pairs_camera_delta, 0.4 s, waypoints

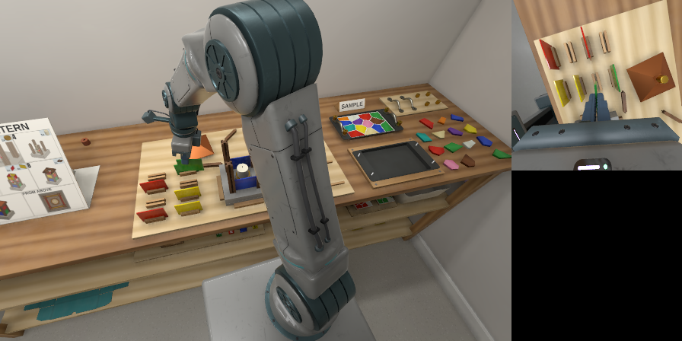R -217 -35 704, -20 61 77, -4 -79 62, 3. Camera 682, 0 -62 -78

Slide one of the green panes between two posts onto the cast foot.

position x=+79 y=-54 z=-55 rotation rx=+0.7 ry=+17.6 rz=+23.4 grip=-3
